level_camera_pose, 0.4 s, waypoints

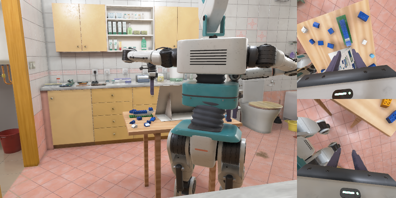R 507 370 1264, 0 100 0, 86 0 51, 46. L 25 282 1679, 0 100 1, -5 -1 100, 46. Base. Camera 475, 0 19 98, 100 1 0
R627593566500600500586500551046 L506570670500600501495499600046 B500500500

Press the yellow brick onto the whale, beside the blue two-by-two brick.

L526540653500600500522500598046
